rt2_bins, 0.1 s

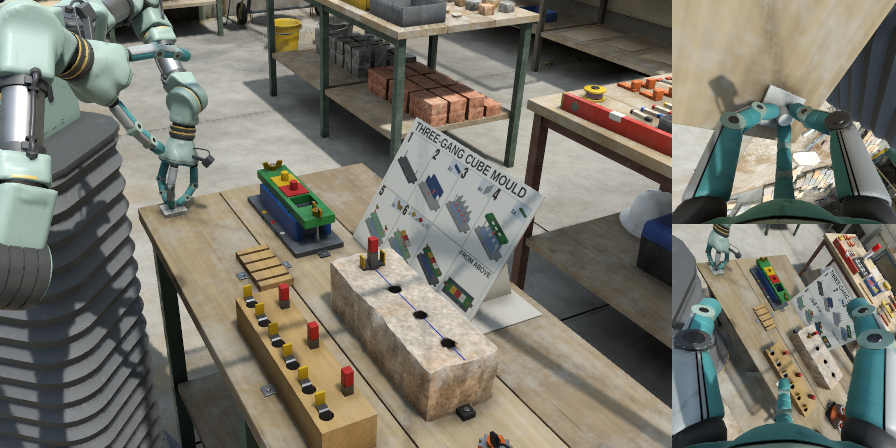R 358 -68 466, 19 79 -58, 97 -23 2, 142, tips 0 -82 147, 71 41 147, -71 41 147. L 134 397 34, -11 -31 -95, 20 -94 28, 16, tips 0 16 147, 13 -8 147, -15 -8 147. Base. Camera 881 -1011 831, -21 85 -49, 97 24 0

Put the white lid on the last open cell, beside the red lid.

0 128 128 128 128 128 128 0 128 128 128 128 128 128 128 128 128 128 128 129 128 128 128 255 128 125 126 124 130 126 132 130 126 128 128 128
